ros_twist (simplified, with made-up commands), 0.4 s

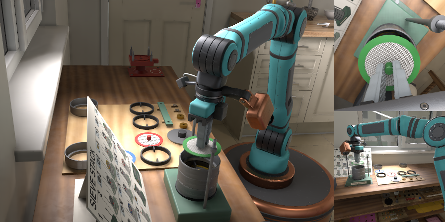R 697 437 195, 0 -1 -100, -80 -61 1, 13. Camera 1098 1099 647, -37 -82 -44, -93 37 7

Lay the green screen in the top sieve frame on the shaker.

twist: {linear: {x: -0.002, y: 0.000, z: -0.035}, angular: {x: 0.00, y: 0.00, z: 0.00}}
gripper: {position: 0.006}
